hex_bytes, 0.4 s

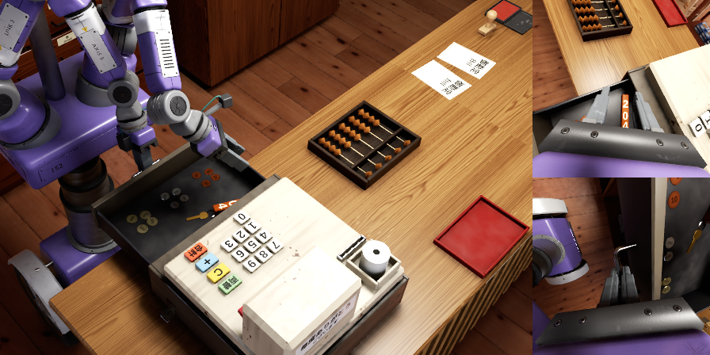R -258 1243 1082, 16 95 -27, 68 -30 -67, 8. L -28 1140 1033, 67 74 6, 21 -11 -97, 41. Camera 2152, 2 76 65, 100 -3 0

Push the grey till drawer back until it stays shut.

817BAB932800800800FFFB6E6CC84C5FA82AAA35CF
